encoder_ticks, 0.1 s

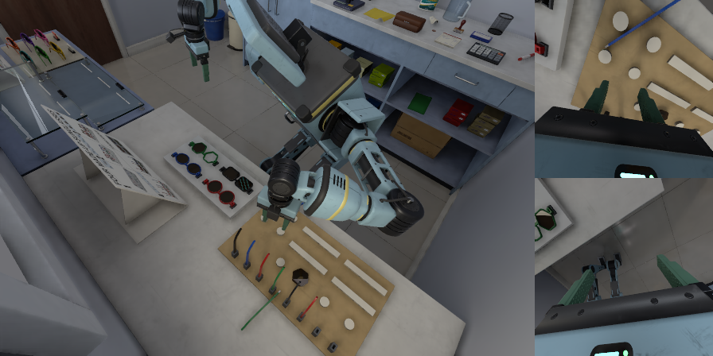R joints 22 132 39 117 134 -86 46, 401 -278 204, 0 0 -100, 0 -100 0, 110. L joints 138 73 -85 117 -82 102 -102, 452 377 83, 4 3 -100, -55 84 0, 52. Torso joints 252. Base. Camera 702 662 793, -35 -49 -80, -85 52 6
2296,3552,2497,3384,3576,1069,2574,110,3623,2878,1079,3376,1113,3213,885,52,252,0,0,2048

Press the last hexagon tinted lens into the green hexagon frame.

2296,3552,2497,3384,3576,1069,2574,110,3609,2935,1089,3334,1076,3224,832,52,252,0,0,2048
